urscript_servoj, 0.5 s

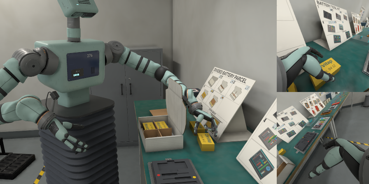R joints -7 55 2 134 67 -58 110, 410 -250 136, 27 84 -47, 81 -47 -36, 81, tips 13 -10 103, 18 89 104, 3 90 105. L joints 52 48 -55 77 46 -27 99, 655 180 53, 26 -68 -68, -93 -36 0, 46, tips 12 1 104, 13 -78 105, 6 -37 62. Torso joints 237. Base. Camera 1018 -649 463, -64 73 -25, 76 65 -4
servoj([-0.1178, 0.9544, 0.0269, 2.3317, 1.1677, -1.0110, 1.9283]) # right
rq_move(0) # right
set_thumb([0.013, -0.010, 0.103]) # right
set_index([0.018, 0.089, 0.104]) # right
set_middle([0.003, 0.090, 0.105]) # right
servoj([0.9054, 0.8357, -0.9626, 1.3407, 0.8073, -0.4787, 1.7235]) # left
rq_move(109) # left
set_thumb([0.012, 0.001, 0.104]) # left
set_index([0.013, -0.078, 0.105]) # left
set_middle([0.006, -0.037, 0.062]) # left
set_torso([0.237])
set_base([0.000, 0.000, 0.0000])

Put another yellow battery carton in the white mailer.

servoj([0.8924, 0.7965, -0.9829, 1.2731, 0.7616, -0.4168, 1.7135]) # left
rq_move(153) # left
set_thumb([0.012, -0.009, 0.104]) # left
set_index([0.013, -0.068, 0.105]) # left
set_middle([0.006, -0.037, 0.063]) # left
set_base([0.000, 0.000, -0.0002])
